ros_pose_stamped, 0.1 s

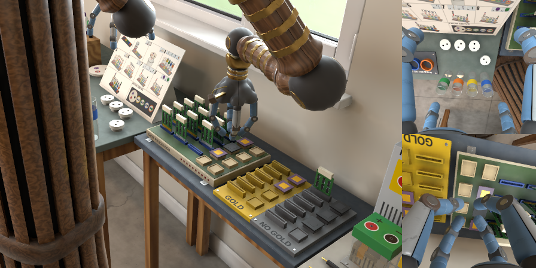R 520 -167 117, -1 0 -100, 80 60 -1, 32, tips 0 -26 179, 25 0 179, 0 26 179, -26 0 179. L 597 346 297, 3 2 -100, 49 -87 0, 195, tips 0 110 179, 110 0 179, 0 -110 179, -110 0 179. Base. Camera -545 -709 791, 74 45 -50, 55 -84 5
right_pose: {position: {x: 0.5197, y: -0.1670, z: 0.1170}, orientation: {x: -0.449, y: -0.894, z: 0.003, w: 0.004}}
right_gripper: {position: 0.0321}
right_thumb: {thumb_x: 0.0000, thumb_y: -0.0259, thumb_z: 0.1788}
right_index: {index_x: 0.0252, index_y: -0.0001, index_z: 0.1789}
right_middle: {middle_x: 0.0002, middle_y: 0.0259, middle_z: 0.1790}
right_ring: {ring_x: -0.0258, ring_y: 0.0001, ring_z: 0.1786}
left_pose: {position: {x: 0.5970, y: 0.3461, z: 0.2971}, orientation: {x: -0.968, y: -0.251, z: -0.017, w: 0.005}}
left_gripper: {position: 0.1954}
left_thumb: {thumb_x: 0.0000, thumb_y: 0.1098, thumb_z: 0.1788}
left_index: {index_x: 0.1098, index_y: 0.0000, index_z: 0.1788}
left_middle: {middle_x: 0.0000, middle_y: -0.1098, middle_z: 0.1788}
left_ring: {ring_x: -0.1098, ring_y: 0.0001, ring_z: 0.1788}
base: {forward: 0.0000, left: 0.0000, turn_left: 0.000}

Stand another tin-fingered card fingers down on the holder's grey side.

right_pose: {position: {x: 0.5365, y: -0.1174, z: 0.1261}, orientation: {x: -0.487, y: -0.873, z: -0.002, w: 0.001}}
right_gripper: {position: 0.0323}
right_thumb: {thumb_x: 0.0000, thumb_y: -0.0253, thumb_z: 0.1792}
right_index: {index_x: 0.0256, index_y: -0.0001, index_z: 0.1791}
right_middle: {middle_x: 0.0002, middle_y: 0.0257, middle_z: 0.1793}
right_ring: {ring_x: -0.0254, ring_y: 0.0001, ring_z: 0.1793}
left_pose: {position: {x: 0.5971, y: 0.3462, z: 0.2970}, orientation: {x: -0.968, y: -0.251, z: -0.017, w: 0.004}}
